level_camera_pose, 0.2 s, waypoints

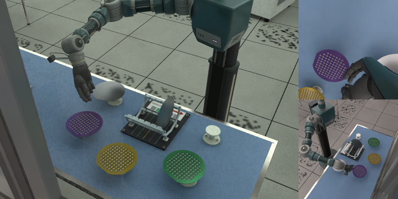R -251 848 1043, 49 34 -80, -21 94 28, 16, tips 15 31 124, 23 63 126, 6 62 125, -10 40 66, -22 39 59. Base. Camera 981, 0 64 77, 100 0 0
R437712511549534420479594528016t500500500i500500500m500500500r500500500l500500500 B500500500

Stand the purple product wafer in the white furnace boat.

R427717515545520413491598517016r500500499
